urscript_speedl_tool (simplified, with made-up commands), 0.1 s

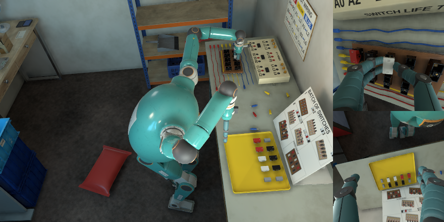R 150 1035 813, 0 100 0, 18 0 98, 126, tips 0 -75 146, 12 74 147, -12 74 147. L 355 1311 1661, 2 95 30, -4 30 -95, 17, tips 0 17 144, 12 -17 146, -12 -18 146. Base. Camera 2188, -9 74 67, 99 12 0

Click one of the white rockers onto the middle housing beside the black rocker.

right: speedl(in_tool([0.000, 0.000, 0.000, 0.00, 0.00, 0.00]), a=5)
right: rq_move(0)
right: set_thumb([0.000, 0.000, 0.000])
right: set_index([0.000, 0.000, 0.000])
right: set_middle([0.000, 0.000, 0.000])
left: speedl(in_tool([0.001, -0.014, 0.007, -0.51, 0.02, 0.02]), a=5)
left: rq_move(250)
left: set_thumb([0.000, 0.000, 0.000])
left: set_index([0.000, 0.000, 0.000])
left: set_middle([0.000, 0.000, 0.000])
set_base([0.000, 0.000, 0.00])
